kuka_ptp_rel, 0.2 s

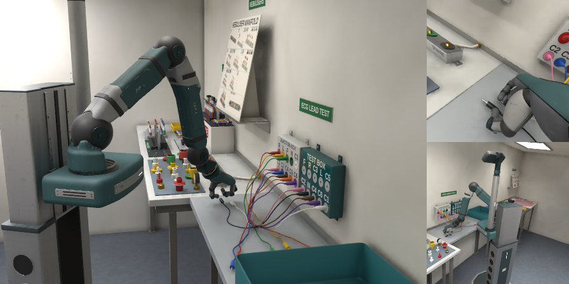R joints -52 44 125 -29 26, 347 410 17, -14 24 -96, 85 52 0, 11, tips 17 28 107, 17 66 108, 6 43 74. Torso joints 673. Base. Camera 652 -1091 575, -21 95 -22, 98 22 0

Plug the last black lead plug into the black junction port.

PTP_REL {A1 -0.03, A2 1.74, A3 -0.82, A4 -0.82, A5 -0.36}
GRIP(11.0)
